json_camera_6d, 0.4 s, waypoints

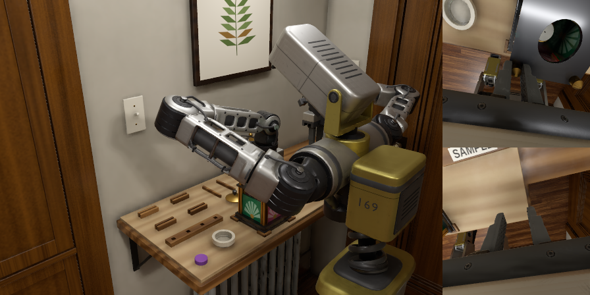R 339 -18 1414, 2 93 37, 74 -26 62, 33. L 128 126 1155, 2 93 37, 74 -27 62, 15. Base. Camera 702, -2 -93 -37
{"right": {"position": [0.339, -0.018, 1.414], "rotation": [-0.675, -0.261, 0.690, 0.738, -0.261, 0.623], "gripper": 0.033}, "left": {"position": [0.128, 0.126, 1.155], "rotation": [-0.676, -0.262, 0.689, 0.737, -0.267, 0.621], "gripper": 0.015}, "base": [0.000, 0.000, 0.000]}

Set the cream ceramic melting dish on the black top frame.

{"right": {"position": [0.339, -0.017, 1.414], "rotation": [-0.675, -0.261, 0.690, 0.738, -0.261, 0.623], "gripper": 0.033}, "left": {"position": [0.127, 0.128, 1.156], "rotation": [-0.676, -0.263, 0.689, 0.737, -0.267, 0.621], "gripper": 0.026}, "base": [0.000, 0.000, 0.000]}
